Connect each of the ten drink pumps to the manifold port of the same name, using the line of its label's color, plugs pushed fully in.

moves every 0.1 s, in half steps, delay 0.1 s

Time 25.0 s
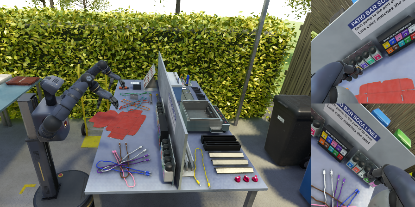C527 R428656540500600500598500517096t515488623i521606624m504606625r487607622l472604602e367654481 L423666643500600500402500483096t515512623i521394624m504394625r487393622l472396602e354658693

hold
R500496500 L500496500
R500488500e500488500 L500488500e500488500
R500476500e500474498 L500476500e500474502
R498464500e500464498 L498464500e500462502
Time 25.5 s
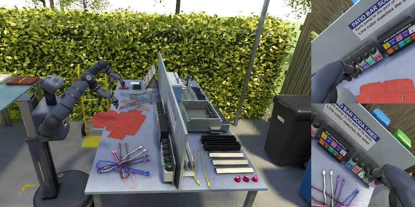C527 R428654540500600500598500517096t515488623i521606624m504606625r487607622l472604602e367653481 L423664643500600500402500483096t515512623i521394624m504394625r487393622l472396602e354656693

R498454500e500458502 L498456500e500458500
R500446500e501454506 L498446500e501454494
R500452500e499456504 L500450500e501456496
R500460500e500460500 L500460500e500460500
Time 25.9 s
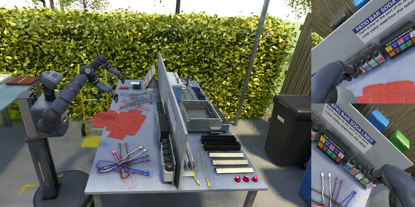C527 R428644540500600500598500517096t515488623i521606624m504606625r487607622l472604602e367644481 L423654643500600500402500483096t515512623i521394624m504394625r487393622l472396602e354647693

R500462500e500460500 L500462500e500462502
R500460500e500460500 L500460500e500460500
R500458500e500460500 L500458500e500460500
R500458500e500460500 L500458500e500460500
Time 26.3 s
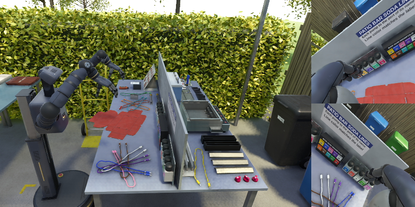C527 R428635540500600500598500517096t515488623i521606624m504606625r487607622l472604602e367635482 L423645643500600500402500483096t515512623i521394624m504394625r487393622l472396602e354638693

R500462500e500462498 L500464500e500462502
R500462500e500460500 L500462500e500460500
R500462500e498460500 L500460500e500460500
R498460500e500460500 L500460500e500460500
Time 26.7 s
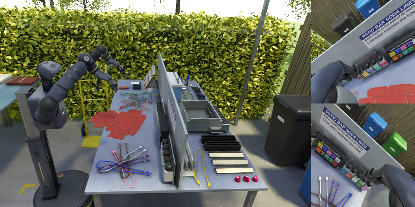C527 R428626540500600500598500517096t515488623i521606624m504606625r487607622l472604602e367626482 L423636643500600500402500483096t515512623i521394624m504394625r487393622l472396602e354629693

R498462500e500462498 L500462500e500462502
R500462500e500460500 L500462500e500460502
R500462500e500460498 L500464500e500462502
R500468500e499464496 L500470500e499464506
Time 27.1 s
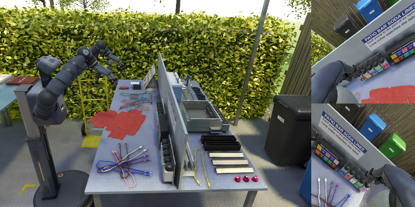C527 R428617540500600500598500517096t515488623i521606624m504606625r487607622l472604602e367617481 L423627643500600500402500483096t515512623i521394624m504394625r487393622l472396602e354620693

R500482500e499476496 L500480500e499476504
Re500492498
R500498500
hold
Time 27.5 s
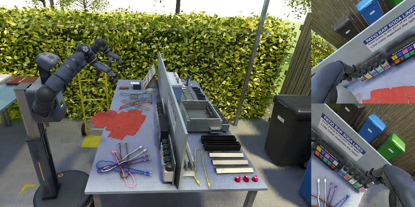C527 R428614540500600500598500517096t515488623i521606624m504606625r487607622l472604602e367612480 L423624643500600500402500483096t515512623i521394624m504394625r487393622l472396602e354615693

hold
hold
hold
B501500504
B502500511
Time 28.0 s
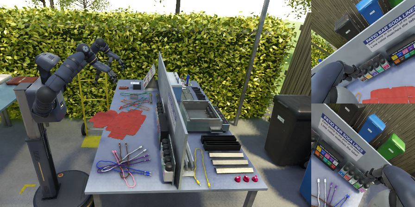C527 R428614540500600500598500517096t515488623i521606624m504606625r487607622l472604602e367612481 L423624643500600500402500483096t515512623i521394624m504394625r487393622l472396602e354615693

L500500502 B503500519
B504500526
R501500506 L499500506 B506500532
B507500539
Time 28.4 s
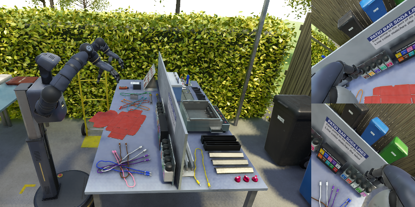C527 R431614547500600500597500522096t515488623i521606624m504606625r487607622l472604602e374612485 L421624649500600500403500478096t515512623i521394624m504394625r487393622l472396602e349615696

B508500545
B509500551
B511500556
B512501561
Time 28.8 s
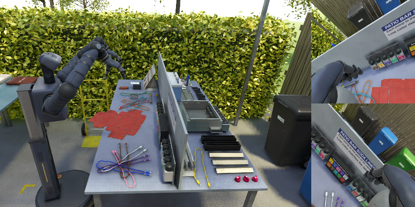C527 R439614566500600500594500535096t515488623i521606624m504606625r487607622l472604602e390612497 L415624667500600500406500465096t515512623i521394624m504394625r487393622l472396602e337615703

L499500504 B512501566
R499498504 B512501569
B513501572
B514501576
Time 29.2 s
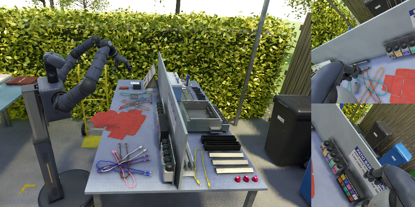C527 R445614596500600500585500553096t515488623i521606624m504606625r487607622l472604602e411611518 L401624690500600500416500446096t515512623i521394624m504394625r487393622l472396602e317615710

B515501579
B515501580
B515501581
R498500502 B515501582
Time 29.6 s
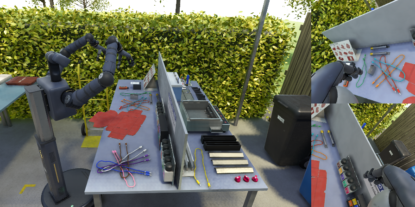C527 R444614633500600500569500572096t515488623i521606624m504606625r487607622l472604602e430611549 L379624713500600500431500428096t515512623i521394624m504394625r487393622l472396602e293615713

B515501582
B515501582
B514501580
L498500500 B514501578
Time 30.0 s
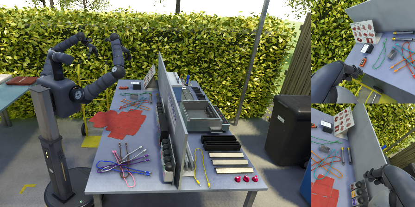C527 R433614670500600500549500587096t515488623i521606624m504606625r487607622l472604602e441611586 L350624731500600500451500413096t515512623i521394624m504394625r487393622l472396602e268615709

B514501575
B513501573
B513501569
B512501564
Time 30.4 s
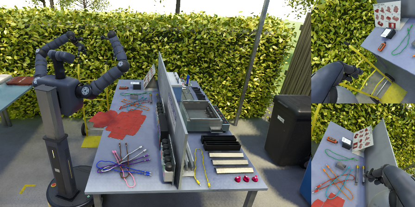C527 R416614701500600500527500596096t515488623i521606624m504606625r487607622l472604602e443611621 L320624741500600500473500404096t515512623i521394624m504394625r487393622l472396602e245615700

L500498498 B511501559
R503500496 B510501554
B509501548
L502500498 B508501542
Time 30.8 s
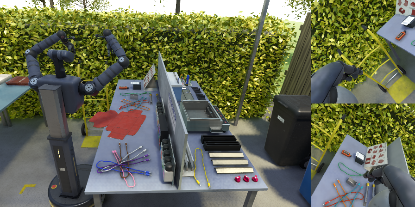C527 R397614722500600500508500600096t515488623i521606624m504606625r487607622l472604602e439611648 L296624744500600500492500400096t515512623i521394624m504394625r487393622l472396602e230615689

B507501536
B505501530
B504501523
R503498496 L502498498 B503501516
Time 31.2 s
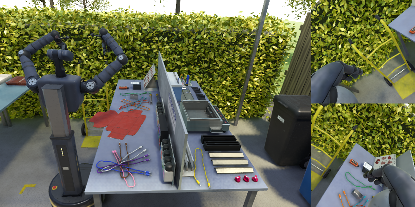C527 R384614732500600500498500600096t515488623i521606624m504606625r487607622l472604602e434612665 L282624743500600500502500400096t515512623i521394624m504394625r487393622l472396602e221615681

L504498499 B502501509
R504500499 B502501503
B510501500
B522501499
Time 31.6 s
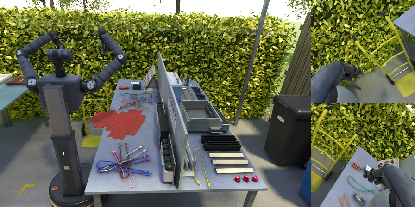C527 R379614736500600500493500600096t515488623i521606624m504606625r487607622l472604602e432612670 L276624743500600500507500400096t515512623i521394624m504394625r487393622l472396602e219615679

B535500497
B546500495
B554500496
B559500497
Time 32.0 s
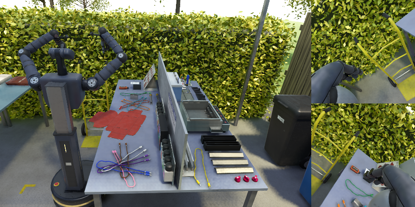C527 R378613749500600501493499600096t515488623i521606624m504606625r487607622l472604602e431612684 L275623756500600501507501400096t515512623i521394624m504394625r487393622l472396602e218615693

B560500497
B558500498
B553500498
R499498496 B545500498
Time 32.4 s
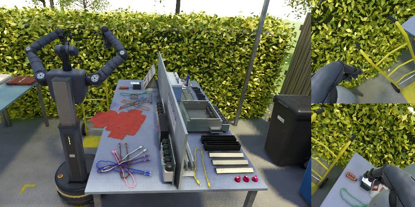C527 R377614774500600500493500600096t515488623i521606624m504606625r487607622l472604602e429612710 L273624780500600500507500400096t515512623i521394624m504394625r487393622l472396602e216615719

B535500498
B523500498
B510500498
hold
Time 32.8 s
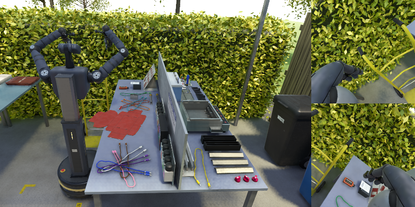C527 R375614795500600499493501600096t515488623i521606624m504606625r487607622l472604602e428612726 L272624801500600499507499400096t515512623i521394624m504394625r487393622l472396602e215615736

hold
hold
hold
hold
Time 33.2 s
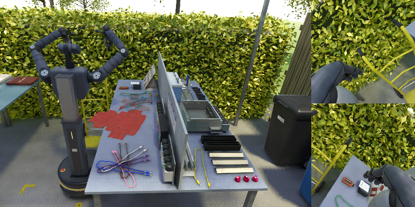C527 R376613792500600500494500600096t515488623i521606624m504606625r487607622l472604602e428612726 L273623799500600500506500400096t515512623i521394624m504394625r487393622l472396602e215615736

hold
hold
hold
hold
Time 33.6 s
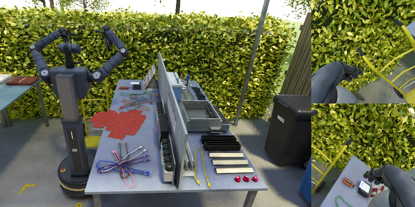C527 R375614794500600500493500600096t515488623i521606624m504606625r487607622l472604602e428612727 L272624800500600500507500400096t515512623i521394624m504394625r487393622l472396602e215615736

hold
Ri499500500m500495500r500499500
Ri497500500m500471496r500482501l500495503
Ri495500500m501446477r501452490l503467506
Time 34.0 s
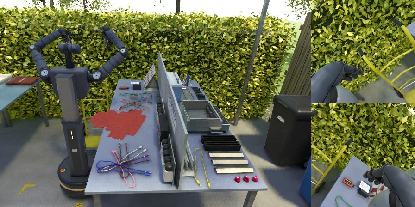C527 R375614793500600500493500600096t515488623i521606624m504605625r487607622l472604602e428612727 L272624800500600500507500400096t515512623i521394624m504394625r487393622l472396602e215615736

Ri495500500m502446460r502437461l507440489
Rm502467455r502455449l507442460
Rm501489470r502481459l502469454
Rr501497482l501494468
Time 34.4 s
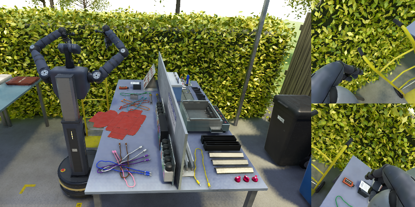C527 R375614793500600500493500600072t515488623i516605624m506546588r489542588l478545593e428612727 L272624800500600500507500400096t515512623i521394624m504394625r487393622l472396602e215615736

Rr500499496l501500491
Rr500500495l501500496
R500502498t500502501i500494502
R513518496t500511502i500484502
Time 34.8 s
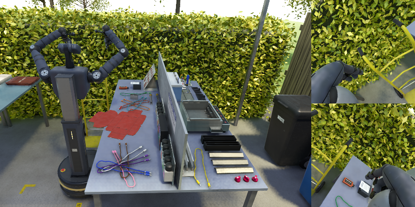C527 R375614793500600500493500600072t515488623i515605624m506544575r490540570l479538562e428612727 L272624800500600500507500400096t515512623i521394624m504394625r487393622l472396602e215615736

R528540493t500512501i500484501
R541560487t500513501i500489500
R551572485i500491499
R549570484i500488500
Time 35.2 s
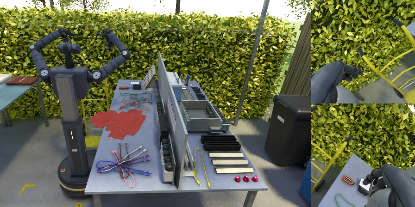C527 R380622791500600500493500600052t515499625i515589625m506544575r490540566l479539560e434618724 L272624800500600500507500400096t515512623i521394624m504394625r487393622l472396602e215615736

R539558486t500502498i500488500
R519534493t500507499i500488500
Rt500510500i500488500
Rt500511500i500489500
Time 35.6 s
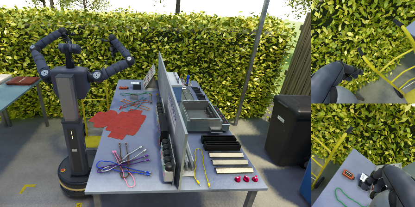C527 R389634789500600500493500600041t515504625i515577625m506544575r490540566l479539560e442629720 L273624800500600500507500400096t515512623i521394624m504394625r487393622l472396602e215615736

R498498500t500511500i500495500
Rt500510500i500496500
Rt500511500
R500500500t500504500i500499500
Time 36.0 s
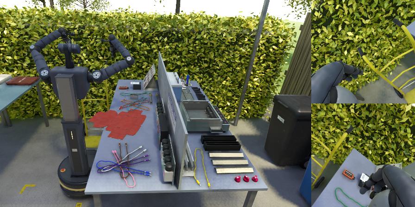C527 R389634789500600500493500600021t515519625i515566626m506544575r490540566l479539560e442629720 L272624800500600500507500400096t515512623i521394624m504394625r487393622l472396602e215615736

R496500501500500502500t500507498i501491497m500500499r500500499l500500499
R489502504499498506500t500503500i499500500r500500499l500500499
R483506505500498510500t500505499i500496499
R480508509500498512500t501512497i501490497m500500497r500501498l500500498
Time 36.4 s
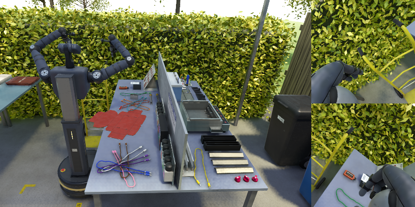C527 R388634789499600500493500600011t515526624i516561624m506544574r490540566l479539559e442629720 L272624800500600500507500400096t515512623i521394624m504394625r487393622l472396602e215615736

R476508510500496514500t500501500i500502500m500500501r500500501l500500501
R470508511499494518500m500500501r500500501
R463510512500496522500t499495502
R459510513499496526500i499504501
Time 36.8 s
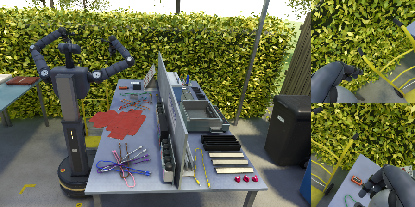C527 R382636791487599499490500599006t516531623i516561624m506544574r490540566l478539559e442630721 L272624800500600500507500400096t515512623i521394624m504394625r487393622l472396602e215615736

R455510512497496530500
R453508512496496534500
R451506512496496536500
R449502511495498540500e504528515
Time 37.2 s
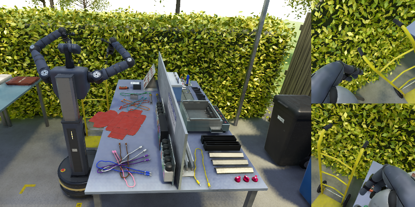C527 R371638794465594496487499599010t515529624i515564625m506544574r490540566l478539560e443633723 L272624800500600500507500400096t515512623i521394624m504394625r487393622l472396602e215615736

R447498513492498543500
R449494513490500547500
R451490514489502551500
R457484515486504554500e504534511
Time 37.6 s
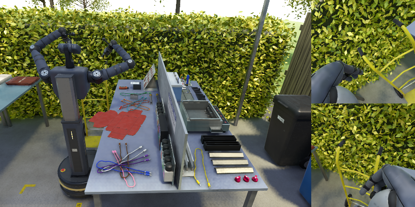C527 R358637797437577490486501599010t515529624i515564625m506544574r490540566l478539560e443639727 L272624800500600500507500400096t515512623i521394624m504394625r487393622l472396602e215615736

R463480516484506558500e504538511
R472476521481508562500e505536507
R481472525479508563500e505536505
R493470529476512565500e503538507
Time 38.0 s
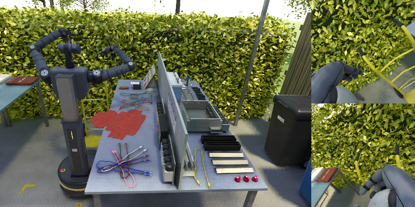C527 R349632800410541486488508599010t515529624i515564625m506544574r490540566l478539560e444646729 L272624800500600500507500400096t515512623i521394624m504394625r487393622l472396602e215615736

R506470536474514567500e504536503
R519472542472516570500e504538501
R534478549467518571500e504540499
R546486551461518572500e505538497
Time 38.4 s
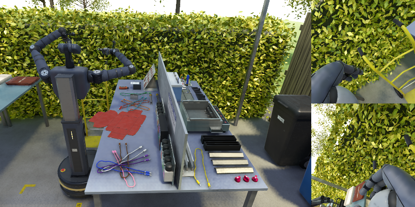C527 R349623809401489493490523597010t515529624i515564625m506544574r490540566l478539560e445654730 L272624800500600500507500400096t515512623i521394624m504394625r487393622l472396602e215615736

R552494552454516575500e502540498 Le500500500
R549504547448510578500e498540502
R538512539444500579500e495538507
R523516530442490577500e492540509
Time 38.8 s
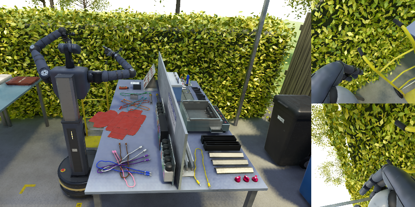C527 R361619821423438517480548585010t515529624i515564625m506544574r490540566l478539560e445663729 L272624800500600500507500400096t515512623i521394624m504394625r487393622l472396602e215615736

R506518521443480571500
R496518511446474568500
R489520506446470566500
R484518501446466564500
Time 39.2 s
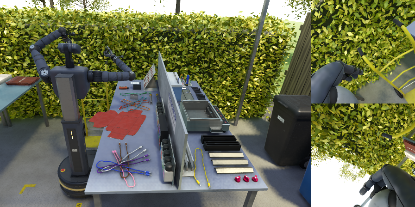C527 R365623827460419543440558555010t515529624i515564625m506544574r490540566l478539560e443671732 L272624800500600500507500400096t515512623i521394624m504394625r487393622l472396602e215615736

R482518499447464562500e486540512
R481518495449462560500
R479520492444458563500
R481518491445458561500e483542507
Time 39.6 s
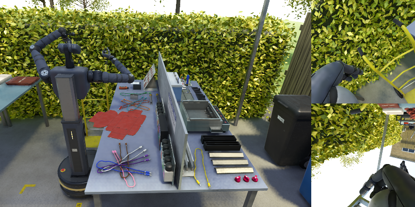C527 R363627828480426564411541519010t515529624i515564625m506544574r490540566l478539560e440679734 L272624800500600500507500400096t515512623i521394624m504394625r487393622l472396602e215615736

R482518489447460560500e481546505
R484520487447460560500e482546501
R489518484447458560500e482544497
R491516480447458558500e483544495
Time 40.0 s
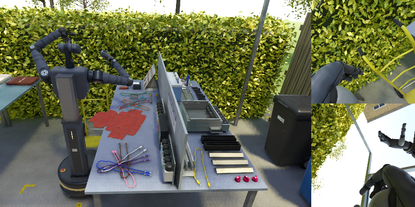C527 R358633826485455588404487477010t515529624i515564625m506544574r490540566l478539560e436688735 L272624800500600500507500400096t515512623i521394624m504394625r487393622l472396602e215615736

R494514479447456558500e481546493
R496514477447456560500e479548490
R498514475449456560500e478550488
R504514476449456562500e474554483
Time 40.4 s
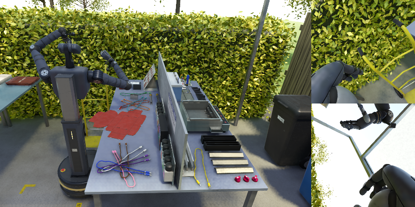C527 R356637822467483593432436465010t515529624i515564625m506544574r490540566l478539560e433698733 L272624800500600500507500400096t515512623i521394624m504394625r487393622l472396602e215615736

R514514478448456568500e469560478
R527518482445460574500e464566471
R550528494441468583500
R585548515438486591500
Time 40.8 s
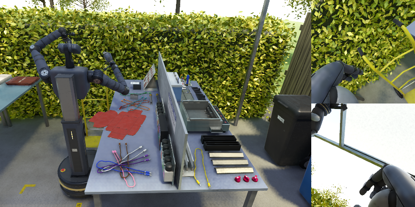C527 R358641817445496583477405480010t515529624i515564625m506544574r490540566l478539560e426711728 L272624800500600500507500400096t515512623i521394624m504394625r487393622l472396602e215615736

R612572534439508585500
R621590537443524569500e457556446
R623598530450536552500e468540450
R622600519454542543500e473532455
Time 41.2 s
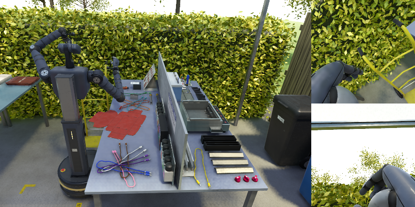C527 R381656823445498584545415528010t515529624i515564625m506544574r490540566l478539560e417726715 L272624800500600500507500400096t515512623i521394624m504394625r487393622l472396602e215615736

R619602506455542537500e477526459
R613604491458542533500e480520462
R610604476460544530500e482518462
R604600465463544526500e484516465
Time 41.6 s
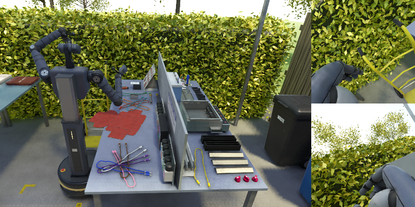C527 R409680824471516594577445533010t515529624i515564625m506544574r490540566l478539560e412732705 L272624800500600500507500400096t515512623i521394624m504394625r487393622l472396602e215615736

R595598454465542526500e483512467
R589594444465540524500e485510469
R580590437468540523500e487510471
R571584433470538521500e486508473
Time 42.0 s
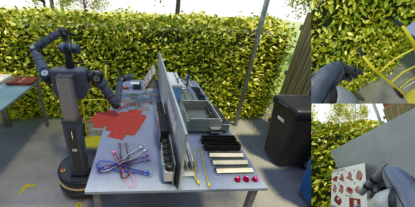C527 R432702814496538592594470517010t515529624i515564625m506544574r490540566l478539560e409735697 L272624800500600500507500400096t515512623i521394624m504394625r487393622l472396602e215615736

R561576429472536521500e488506474
R553570426474536520500e490504474
R547564427477534516500e490504476
R539556428479530515500e490504478
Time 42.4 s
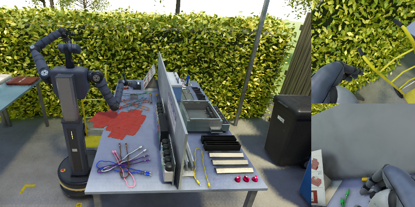C527 R447721798512557581599487494010t515529624i515564625m506544574r490540566l478539560e406736690 L272624800500600500507500400096t515512623i521394624m504394625r487393622l472396602e215615736

R532548431481528515500e491504480
R525542435483526513500e493502483
R521538441484524511500e493500483
R518532446486520510500e494500487
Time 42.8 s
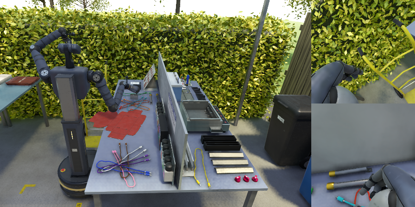C527 R455733782521569569596496474010t515529624i515564625m506544574r490540566l478539560e404737685 L272624800500600500507500400096t515512623i521394624m504394625r487393622l472396602e215615736

R515526452488518508500e496502487
R511520459491516507500e498502489
R507514469493512505500e497500493
R504512476493508503500e497500493
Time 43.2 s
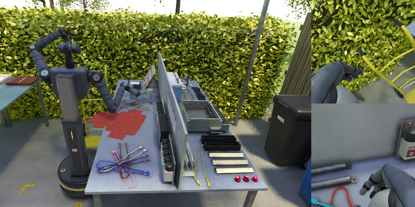C527 R458738772526576560592499462010t515529624i515564625m506544574r490540566l478539560e403737682 L272624800500600500507500400096t515512623i521394624m504394625r487393622l472396602e215615736

R503508482495506503500e499500496
R502504490498504502500
hold
hold
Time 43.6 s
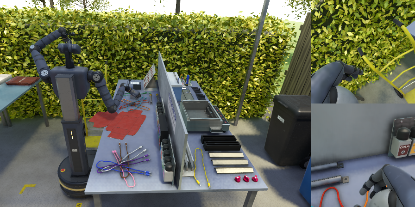C527 R459741767527579555590500456010t515529624i515564625m506544574r490540566l478539560e402737680 L272624800500600500507500400096t515512623i521394624m504394625r487393622l472396602e215615736

R508504524
R516508547500498500500
R522514569
R527516580500498500500e523492567
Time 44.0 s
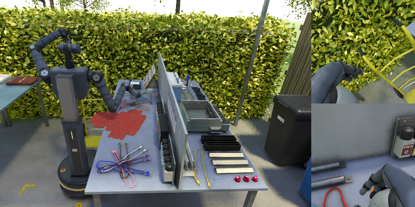C527 R460741770527579555590500456010t515529624i515564625m506544574r490540566l478539560e403737685 L272624799500600500507500400096t515512623i521394624m504394625r487393622l472396602e215615736

R526518584500498500500e525486567
R526520582500498500500
R527524580500496500500
R527530580
